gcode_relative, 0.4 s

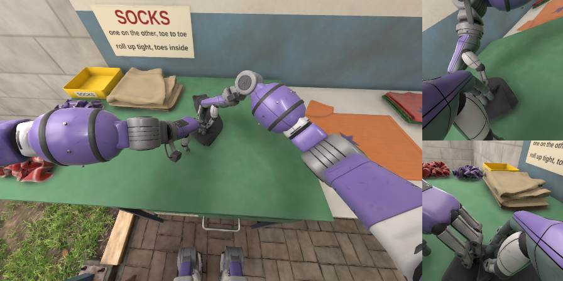R 538 24 855, -36 26 -90, 63 78 -2, 10, tips 15 35 124, 21 60 125, 4 61 125, -12 61 122. L 466 58 849, 14 -11 -98, -79 58 -18, 73, tips 15 -3 124, 21 -91 125, 4 -91 125, -13 -91 122. Base. Head 0 55. Camera 167 0 1276, 57 0 -82, 0 -100 0

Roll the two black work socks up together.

T1 G91 G1 X1.3 Y-1.2 Z-0.1 A-0.5 B-0.5 C0.0 S23.5
T1 M100 (thumb) -0.1 -3.7 -0.3
T1 M100 (index) 0.0 5.1 0.0
T1 M100 (middle) 0.0 4.2 0.3
T1 M100 (ring) 0.0 5.0 0.0
T2 G91 G1 X0.0 Y0.0 Z0.0 A0.0 B0.0 C0.0 S73.2
